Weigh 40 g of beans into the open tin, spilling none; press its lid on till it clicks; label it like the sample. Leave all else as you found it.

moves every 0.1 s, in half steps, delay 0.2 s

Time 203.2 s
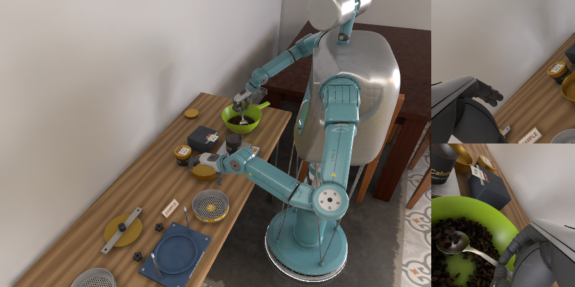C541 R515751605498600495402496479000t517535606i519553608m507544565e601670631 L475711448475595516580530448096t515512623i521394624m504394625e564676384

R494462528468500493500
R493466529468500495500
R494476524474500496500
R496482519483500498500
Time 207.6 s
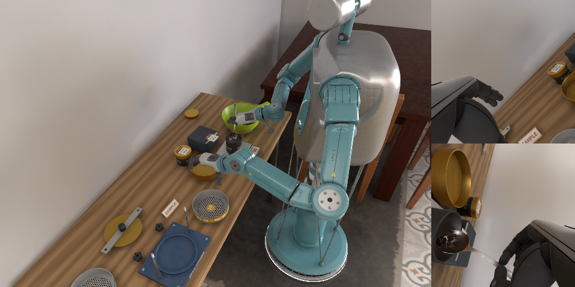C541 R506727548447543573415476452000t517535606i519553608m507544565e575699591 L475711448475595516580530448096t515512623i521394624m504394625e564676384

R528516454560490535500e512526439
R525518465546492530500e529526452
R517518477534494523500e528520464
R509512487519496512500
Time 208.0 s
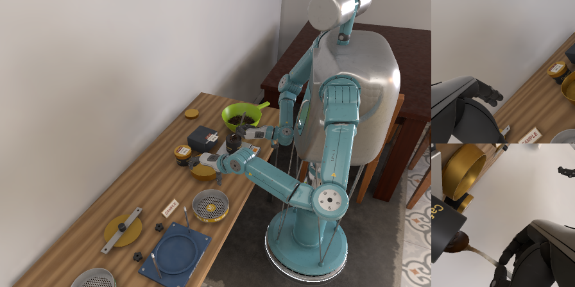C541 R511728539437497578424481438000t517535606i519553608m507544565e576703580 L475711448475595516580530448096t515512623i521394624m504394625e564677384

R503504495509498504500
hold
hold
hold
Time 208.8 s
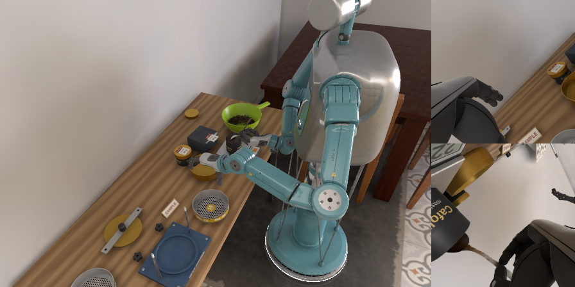C541 R513730535436476573428485432000t517535606i519553608m507544565e579706575 L475711449475595516580530448096t515512623i521394624m504394625e564676384

R469458542439510461500
R461456559423512453500
R461466567417514454500e502474576
R465476568413514457500e504470575
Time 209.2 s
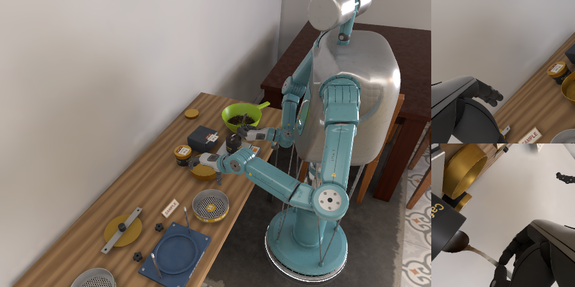C541 R509726542439512578421480442000t517535606i519553608m507544565e580703586 L475711448475595516580530448096t515512623i521394624m504394625e564676384

R470486565416512461500e510468574
R483494541446508474500
R493498514479502491500
hold
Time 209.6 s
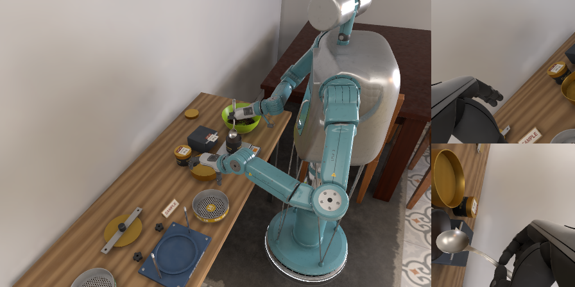C541 R503724554456567560411476462000t517535606i519553608m507544565e581698599 L475711448475595516580530448096t515512623i521394624m504394625e564677384

hold
hold
hold
R502500501
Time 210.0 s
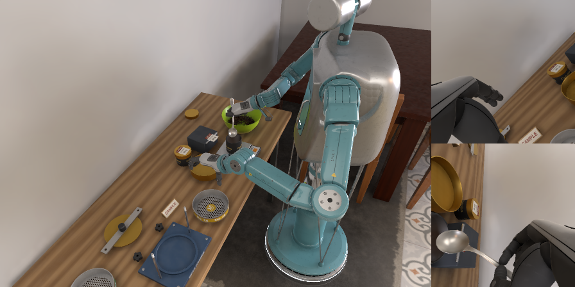C541 R502723556460574554409476465000t517535606i519553608m507544565e581697601 L475711448475595516580530448096t515512623i521394624m504394625e564677384

hold
R500502500
R500502500
hold
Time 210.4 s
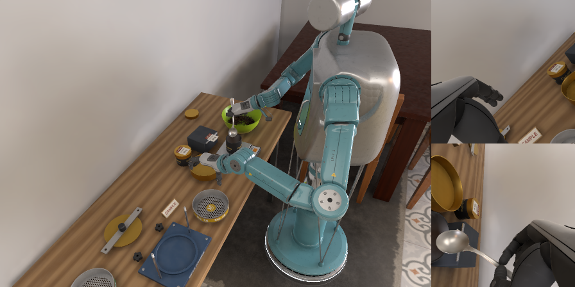C541 R503724556460574554409476465000t517535606i519553608m507544565e582697601 L475711448475595516580530448096t515512623i521394624m504394625e564677384

hold
R500494518497496495500
R500490541491492488500
R497488573488484482500
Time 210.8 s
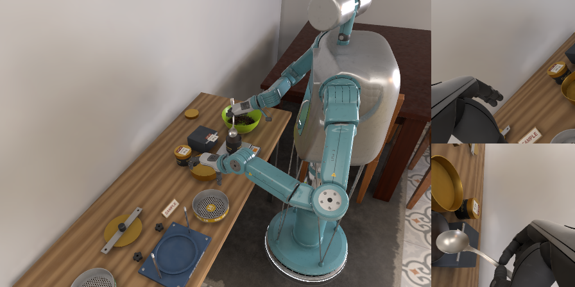C541 R503723557460575553409477465000t517535606i519553608m507544565e582696603 L475711448475595516580530448096t515512623i521394624m504394625e564677384

R497490599482478478500
R498496618482478476500
R497502624482478476500e547392593
R499512624479478474500
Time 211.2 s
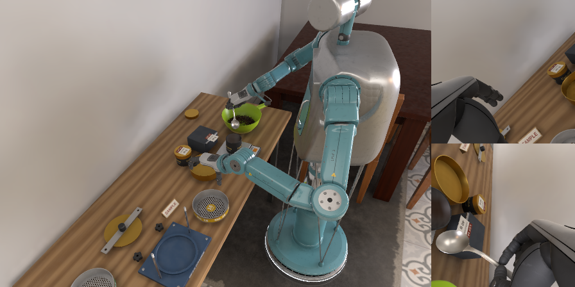C541 R503722576466586539412486454000t517535606i519553608m507544565e590681622 L475711449475595516580530448096t515512623i521394624m504394625e564676384

R498518620480480476500
R497520606482482478500
R498522593483484480500
R496524577486484483500e493486504
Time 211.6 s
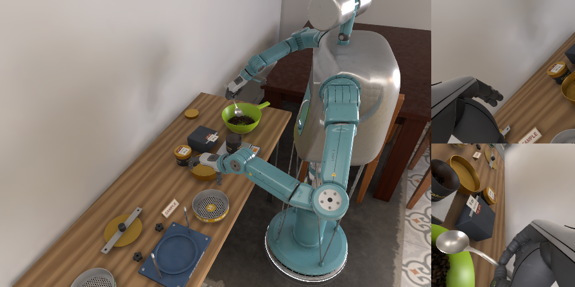C541 R503726601477595523418494443000t517535606i519553608m507544565e596663633 L475711449475595516580530448096t515512623i521394624m504394625e564676384

R498522558488486486500e488510495
R500516535491490490500e488514493
R499508515495494495500e493506496
hold
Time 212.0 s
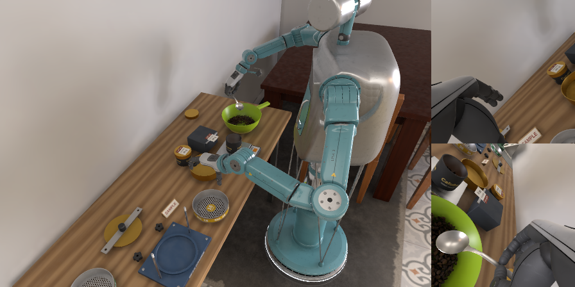C541 R503730614485598512424496436000t517535606i519553608m507544565e594662633 L475711449475595516580530448096t515512623i521394624m504394625e564676384

hold
R501500498
R504504499505504503500
R508512500514510509500
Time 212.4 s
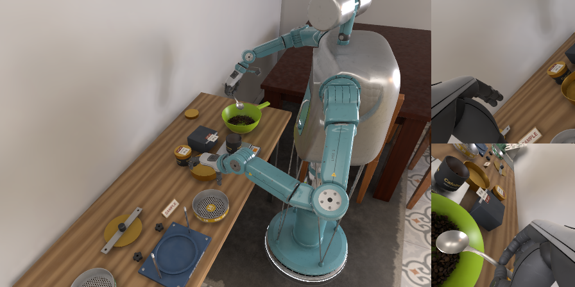C541 R503731614486598511424496435000t517535606i519553608m507544565e594662633 L475711449475595516580530448096t515512623i521394624m504394625e564676384

R514520499522514515500
R517524496525516519500
R517530492527516518500
R514536490527514518500e528556481
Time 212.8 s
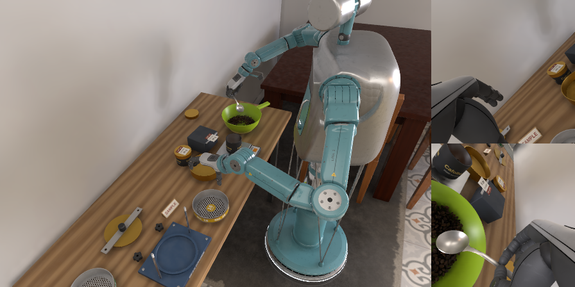C541 R505734614479594527419498442000t517535606i519553608m507544565e599662634 L475711449475595516580530448096t515512623i521394624m504394625e564676384

R510538491527514518500e532574470
R509542494522512513500e527568469
R507544494512506507500e514550472
R505540495
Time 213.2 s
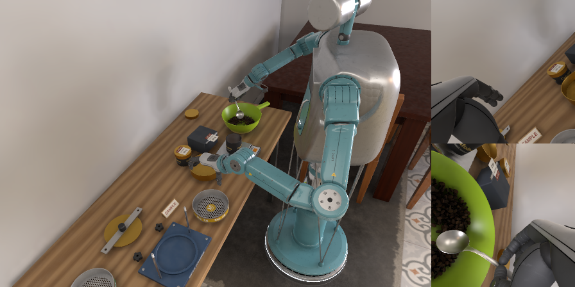C541 R508742613472585545414498450000t517535606i519553608m507544565e604675629 L475711448475595516580530448096t515512623i521394624m504394625e564676384

R504532491
R509524479498498499500
R517518469495500497500
R520510462493500496500
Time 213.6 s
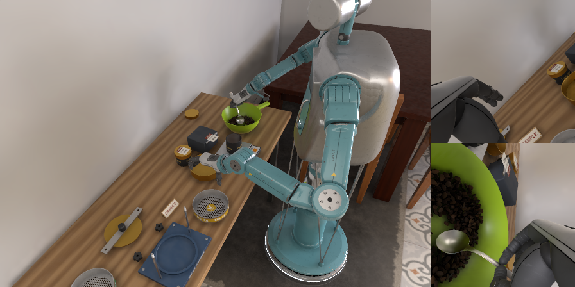C541 R509750611472584546413498450000t518535606i519553608m507544565e605681625 L475711449475595516580530448096t515512623i521394624m504394625e564676384

R518506465491500496500
R514508474484500492500
R508512484474500486500
R503514495469500483500
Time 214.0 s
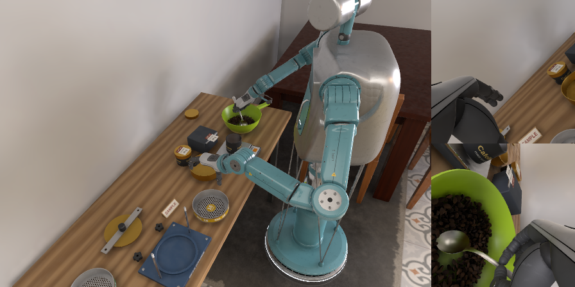C541 R513752604474587541413498450000t517535606i519553608m507544565e606682624 L475711448475595516580530448096t515512623i521394624m504394625e564676384

R500514502467500483500
R499508504469500483500
R497502503469500483500
R499496504470500485500
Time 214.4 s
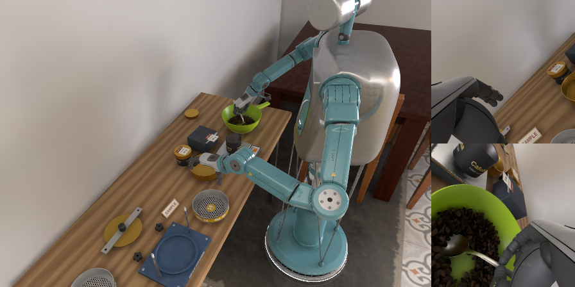C541 R514755602485597521413497451000t517535606i519553608m507544565e602677627 L475711449475595516580530448096t515512623i521394624m504394625e564676384

R499488504471500484500
R498478507471500482500
R492470510469500483500
R488462517468502485500
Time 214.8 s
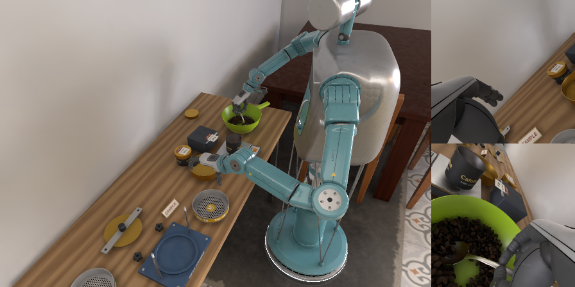C541 R514753603498600497413497451000t517535606i519553608m507544565e595670630 L475711449475595516580530448096t515512623i521394624m504394625e564676384

R483458525468500485500
R483460531470500485500
R481464533473500484500
R484474527479500489500
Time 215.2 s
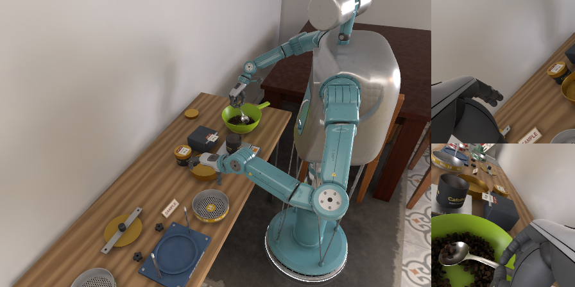C541 R511745606507597477412495452000t517535606i519553608m507544565e593670629 L475711449475595516580530448096t515512623i521394624m504394625e564676384

R488482519484500492500
R494490510
hold
R500500500
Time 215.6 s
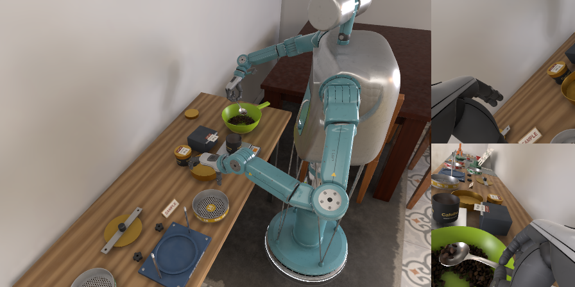C541 R509740611515592463412495453000t517535606i519553608m507544565e585672626 L475711449475595516580530448096t515512623i521394624m504394625e564676384

hold
hold
hold
hold
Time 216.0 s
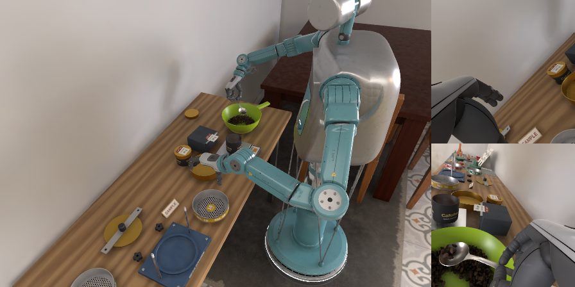C541 R509740611515592463412495453000t517535606i519553608m507544565e585672626 L475711449475595516580530448096t515512623i521394624m504394625e564676384

hold
R505500503504506501500
R507498504509512502500
R514498507517522502500
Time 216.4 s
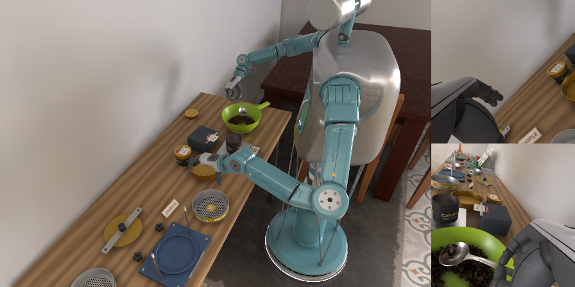C541 R509740611514592464411495455000t517535606i519553608m507544565e586671627 L475711448475595516580530448096t515512623i521394624m504394625e564676384

R520498507521530503500
R522498507526534504500
R521500503527534502500
R518500500525534500500
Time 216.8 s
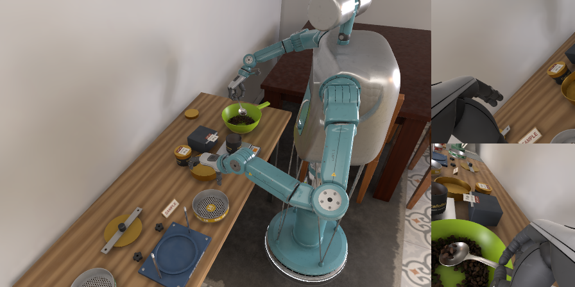C541 R512740613507596474405499470000t517535606i519553608m507544565e594667631 L475711449475595516580530448096t515512623i521394624m504394625e564676384

R516500496522532499500
R514502497522530499500
R512506497524530498500e504506499
R512510497524534496500e497516495
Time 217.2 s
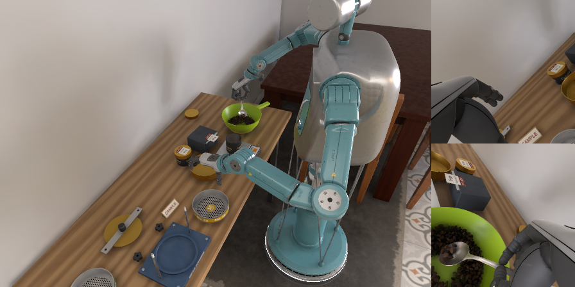C541 R516740613504600493400503496000t517535606i519553608m507544565e602660635 L475711448475595516580530448096t515512623i521394624m504394625e564676384

R507514496522530497500e492522492
R503518497516522496500
R502524500508512498500
R502532500504504499500
